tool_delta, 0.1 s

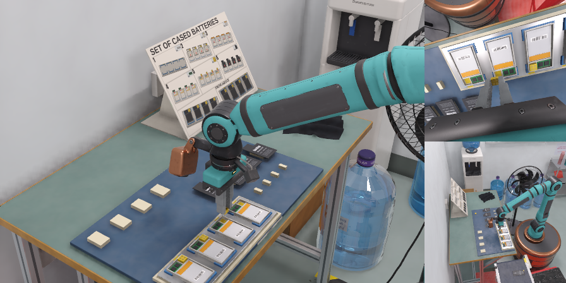R 31 794 988, 0 100 0, -58 0 -81, 15. Camera 863, 0 53 85, 100 0 0

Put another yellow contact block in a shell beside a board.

R505508507499500498497
